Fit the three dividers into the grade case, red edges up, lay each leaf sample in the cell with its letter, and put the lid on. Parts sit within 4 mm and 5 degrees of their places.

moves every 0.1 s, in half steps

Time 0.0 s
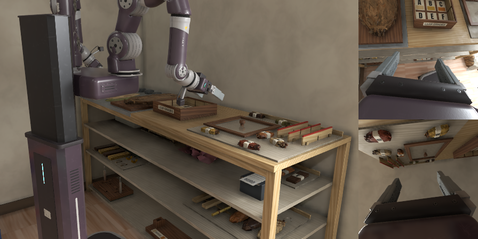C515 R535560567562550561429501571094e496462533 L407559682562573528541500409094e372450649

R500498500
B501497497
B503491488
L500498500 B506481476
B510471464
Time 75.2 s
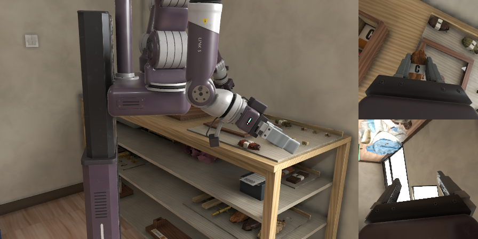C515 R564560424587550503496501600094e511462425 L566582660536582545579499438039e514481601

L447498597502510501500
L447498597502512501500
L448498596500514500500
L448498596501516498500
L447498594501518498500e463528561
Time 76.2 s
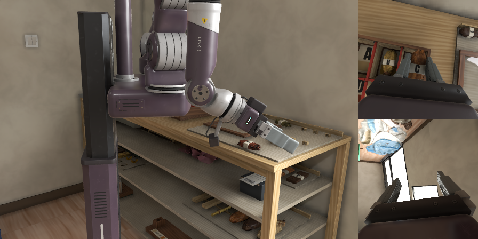C515 R564560424587550503496501600094e511462426 L542585703546582533560499420039e499495630

L488522519
L496520507
L499512502
L501508498502500501500
hold
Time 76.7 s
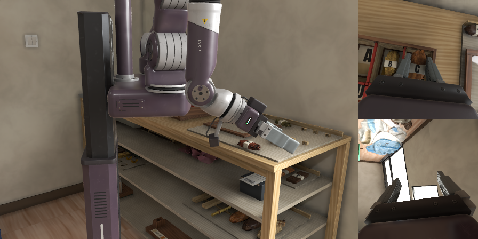C515 R564560424587550503496501600094e511462426 L541589705546582534559500419039e498501632

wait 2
L498498499
hold
L500498497
hold
L500496497
hold
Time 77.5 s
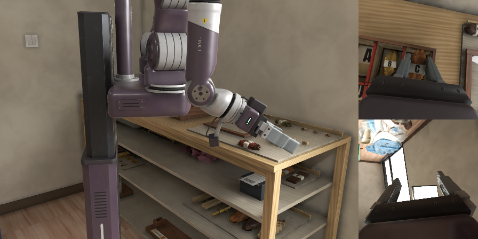C515 R564560424587550503496501600094e511462426 L541589705546582534559500419039e498501632

hold
hold
L498504499
L498512499
L497528500498500499500
L499540502
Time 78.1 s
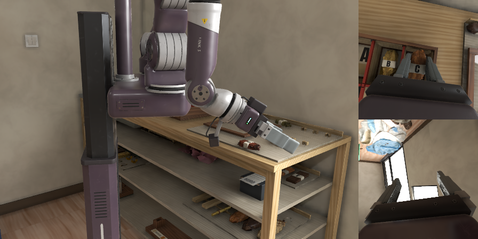C515 R564560424587550503496501600094e511462426 L541593705547582533559499419039e498503633

L497550500
L500552500
L500544497
L500532497
L498516499
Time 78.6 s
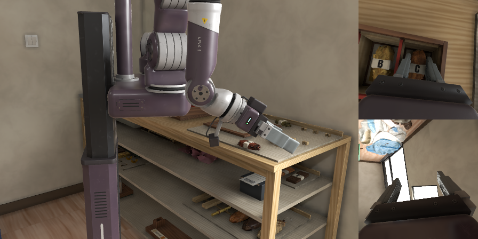C515 R564560424587550503496501600094e511462426 L541605705547582533559499419039e498514634

L498508499
hold
hold
hold
L498498499500500500510
L498498499500500500508
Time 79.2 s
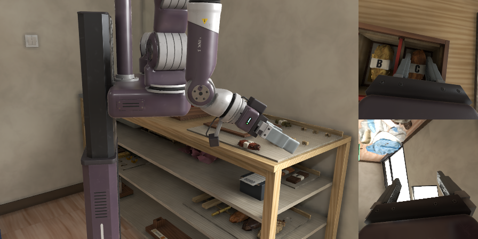C515 R564560424587550503496501600094e511462426 L541605705547582533559499419049e498515634

hold
hold
L498494499
L498486499
L500470497
L501452498
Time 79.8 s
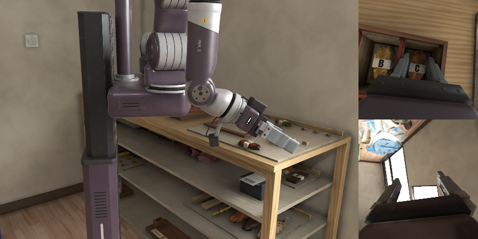C515 R564560424587550503496501600094e511462426 L541603705547582533559499419047e498512634

L501438493499498502500
L502430483497496503500
L506434466496490505503
L509448444495484506500
L515466423492478509503
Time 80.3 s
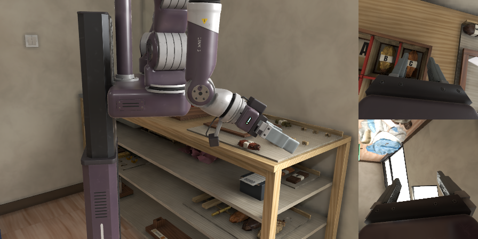C515 R564560424587550502497501600094e511462426 L542587699542584535565499424050e500494629

L519482405489472509500
L521496394489470509500
L521504388491468508500
L522506387492468506500
L524506385493466505503
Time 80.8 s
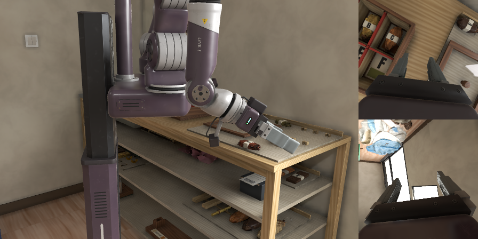C515 R564560424587550502497501600094e511462426 L548586673526589538583499444051e510478617

L522504387496466502500
L521504385497466500500
L521506385500468500500e551482439
L521506385500468500500
L522504387500466500500
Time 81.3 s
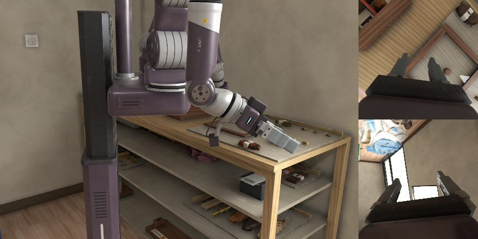C515 R564560424587550503496501600094e512462425 L554586644514589543596499471054e523472602

L521504388502466501500
L521504388503466500500
L520506387503466500500
L521504388503466500500
L521504388504468501500
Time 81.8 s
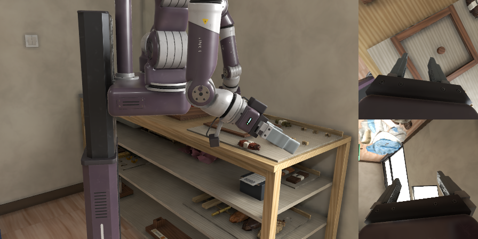C515 R564560424587550502497501600094e512462425 L559587615500587549600500501054e537472581

L521504388504468501500
L520504387504466501500
L518504388504466501500
L520504387503466503500
L520504387503466503500
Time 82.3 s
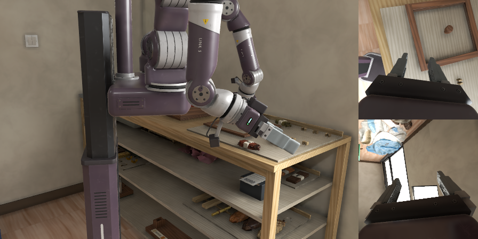C515 R564560423587550503497501600094e512462425 L565588587484584551595500530054e545477560

L520504387503466503500
L517508393502468501500
L516514403500472503500
L513520421500476503500
L509524441500482503500
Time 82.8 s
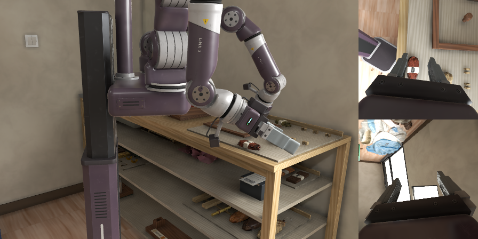C515 R564560423587550503497501600094e511462425 L570590561469582548584500554054e549488545

L505528464500488500500
L502526483
L500520494498498499500
L500512500
L499506502
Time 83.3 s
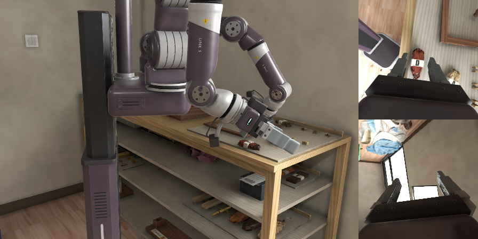C515 R564560423587550503496501600094e511462425 L571596555466581547581501559054e550495542

hold
L499500502
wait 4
L497498503
hold
hold
hold
L497506503
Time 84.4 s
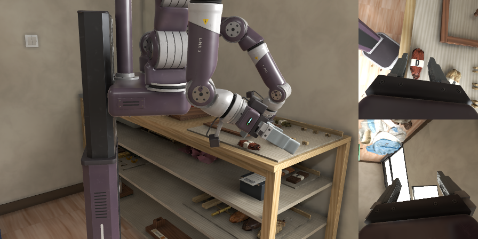C515 R564560423587550503496501600094e511462425 L571596556466582547581500559054e550495542

L499514502
L499524502500498500500
L500534500
L502538501
L500536500
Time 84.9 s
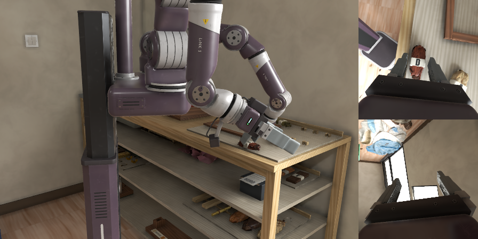C515 R564560423587550503496501600094e511462425 L571604556465581546580501559054e552502542

L499526502
L499516502
hold
hold
L496498502500500500477
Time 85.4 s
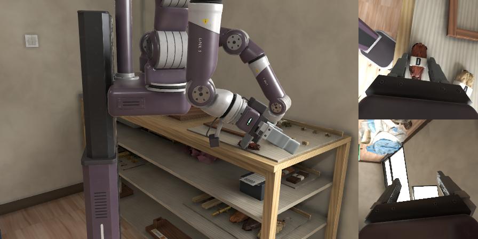C515 R564560423587550503496501600094e511462425 L572607556465582546581501559054e552506542

hold
hold
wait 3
L499490502500500500490
L499480502
L499462502
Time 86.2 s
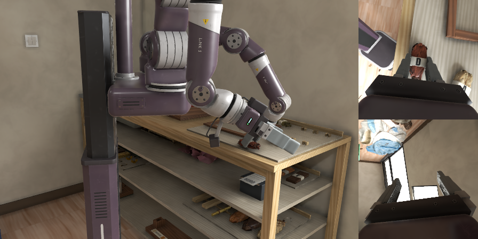C515 R564560423587550503496501600094e511462425 L571606556465581546581501559039e552504542

L499446502
L499430504
L496420510
L495422524500500500500
L493432542497502500500
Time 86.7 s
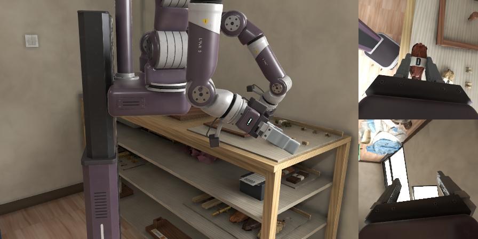C515 R564560423587550503496501600094e511462425 L571589558466582546581500559039e549488544

L491450564497506500500
L491464583497508497500
L490480600497510497500
L487490609497510497500
L486496613497510497500
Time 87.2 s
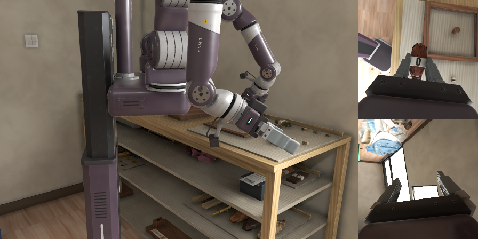C515 R564560423587550503496501600094e512462425 L569581579471584545585501553039e546476558

L488496614495510496500
L486496616495512496500
L485496614495512496500
L483496613497512497500
L483496613497512497500
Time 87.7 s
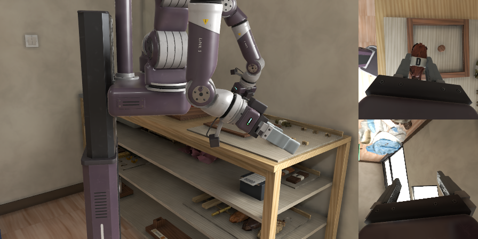C515 R564560423587550503496501600094e511462425 L566580608477587543589501545039e542471577

L480496613497514497500
L478496613497514497500
L473496612498516499500
L472498611500518497500
L466498609500522497500
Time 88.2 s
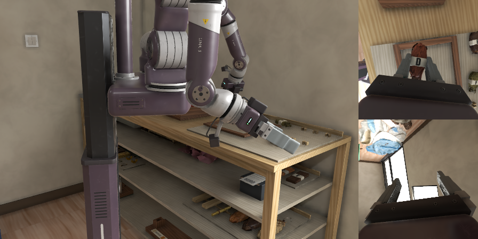C515 R564560424587550503496501600094e511462425 L560580636485589542595501533039e536470595

L462498607498522499500
L455496606500524500500
L449498604501526498500
L444498600503528500500
L441498597503530500500
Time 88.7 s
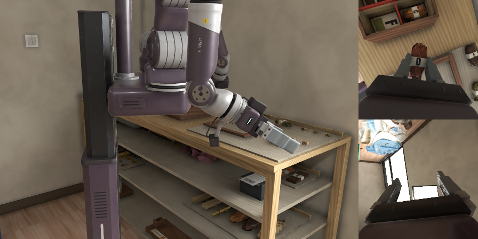C515 R564560424587550503496501600094e512462425 L548580662495590544599500511039e524470611

L437498593504534501500
L432498589506534500500
L428498585506536500500
L424500580506536500500
L423500576507538498500
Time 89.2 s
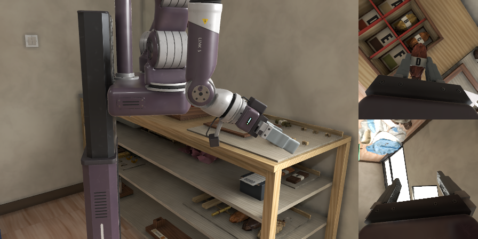C515 R564560424587550503496501600094e512462425 L531580685509588546598500480039e508472623

L421500572507538498500
L419500568507538498500
L419500565505538497500
L421500566505538497500
L421500563505538497500
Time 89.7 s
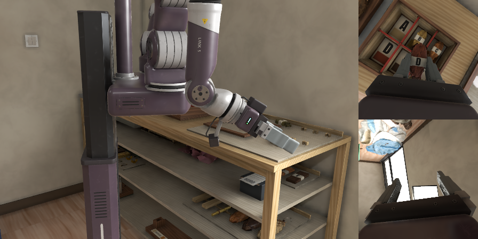C515 R564560424587550503496501600094e512462425 L511581702527586544585500448039e489478633

L422500562507538495500
L423500560507538495500
L428506554505534497500
L436514545505528497500
L454520534504522495500
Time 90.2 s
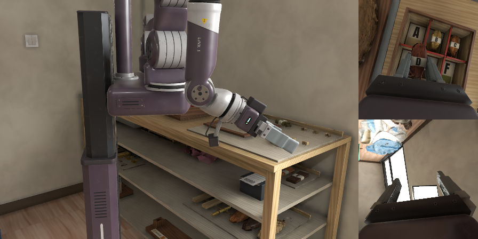C515 R564560424587550503496501600094e512462425 L492583716543583536565499424039e472492641

L468524525503516497500
L482524514
L493520505503502500500
L500512500
L501506498
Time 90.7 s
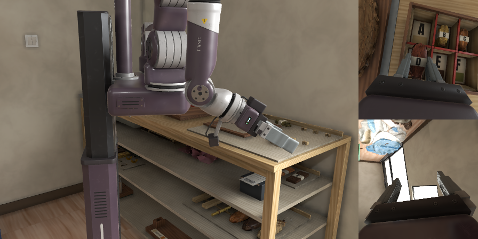C515 R564560424587550503496501600094e512462425 L488589720547582534559500419039e468503644

L501502498
hold
hold
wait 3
L502496494
hold
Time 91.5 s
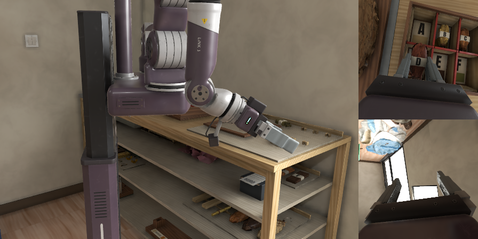C515 R564560424587550503496501600094e512462425 L488589720547582534559500419039e468503643

hold
hold
hold
L501504498
L501512498498500499500
L501528498
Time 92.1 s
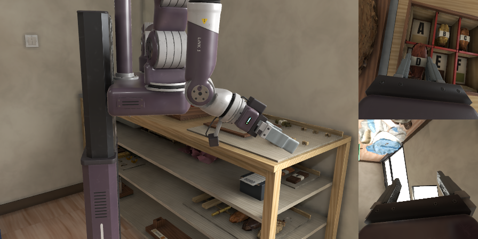C515 R564560424587550503496501600094e512462425 L488590720547582533559499419039e468504644

L501540498
L503550500
L501552498
L501544498
L501532498
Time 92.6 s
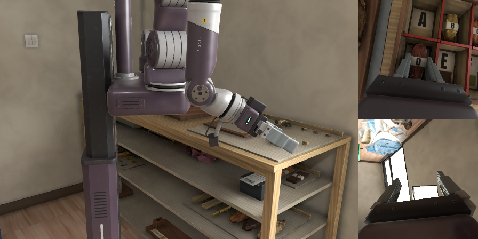C515 R564560424587550503496501600094e512462425 L488602720547582533559499419039e468516644

L500518497
L500508497
hold
hold
hold
L500498500500500500510
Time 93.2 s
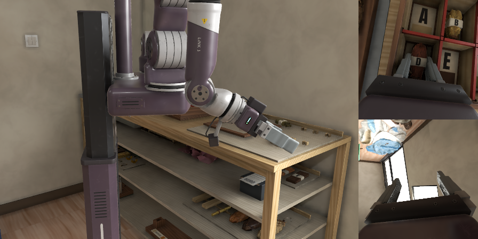C515 R564560424587550503496501600094e512462425 L488605720547582533559499419039e468519644

L500498500500500500509
hold
hold
L500492497
L500480497
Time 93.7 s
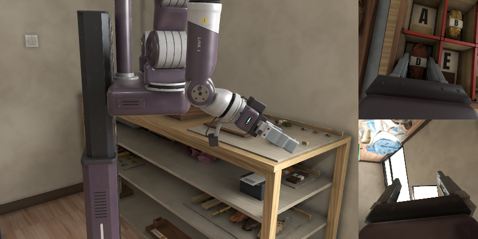C515 R564560424587550503496501600094e512462425 L488605720547582533559499419048e468519644

L501458498
L501434498
L501420498
L500422497
L500436497
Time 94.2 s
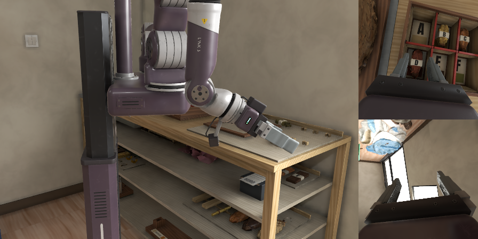C515 R564560424587550503496501600094e512462425 L488588720547582534559499419048e468504644

L500458497
L501478498
hold
hold
hold
hold
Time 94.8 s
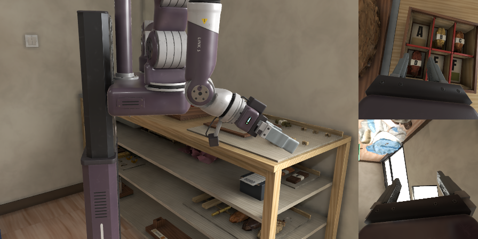C515 R564560424587550503496501600094e512462425 L488584720547582533559499419048e468499643

B500500496
B500501485
B500502469
B499503454
B499504442
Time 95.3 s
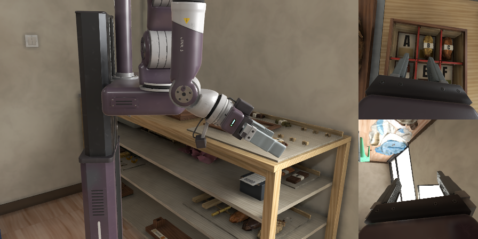C515 R554560416586550494506501600094e504462423 L508584718550582528550499414048e478499644

B499505433
B500505428
B500505427
B500505432
B499504440
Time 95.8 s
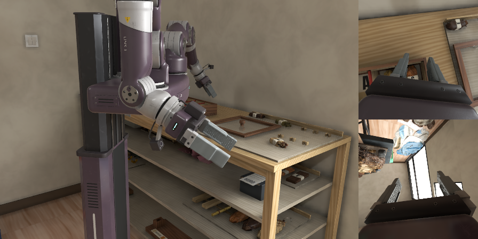C515 R526560401582550473531501595094e479462420 L557584705556582515528499404048e508499641

B499503452
B499502467
B500502483
B500502489
B500503481
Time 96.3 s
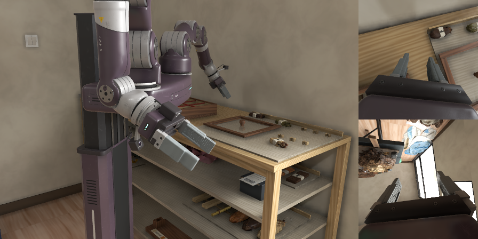C515 R514560398579550465540501592094e468462421 L573584697557582510518499402048e521499637

B500505465
B500507450
B500508438
B500509431
B500510428
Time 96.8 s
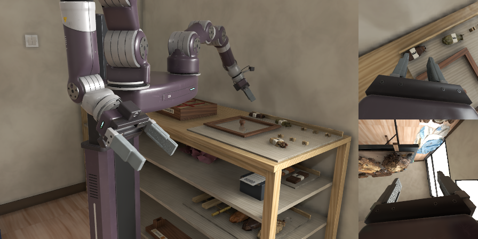C515 R489560395571550450557501582094e451462427 L608584677558582498498499400048e543499629

B500510429
B501509434
B501508444
B500506458
B500504474
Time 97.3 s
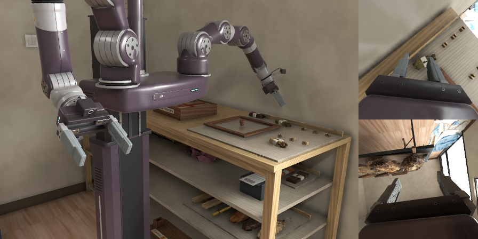C515 R466560398559550437573501569094e433462437 L638584650556582487478499402048e566499615

hold
hold
hold
hold
hold
hold
